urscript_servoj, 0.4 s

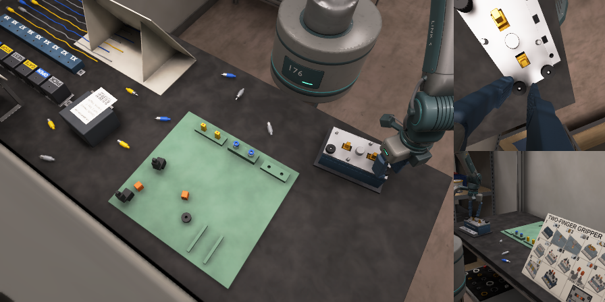R joints -38 35 104 11 42 -19, 433 359 93, -10 10 -99, -75 65 13, 30. Torso joints 220. Base. Camera 948 195 810, -41 -27 -87, -53 85 -1
servoj([-0.6671, 0.6049, 1.8206, 0.1995, 0.7387, -0.3341])
rq_move(170)
set_torso([0.220])
set_base([0.000, 0.000, 0.0000])

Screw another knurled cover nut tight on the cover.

servoj([-0.6829, 0.6305, 1.7714, 0.0839, 0.8591, -1.1631])
rq_move(161)
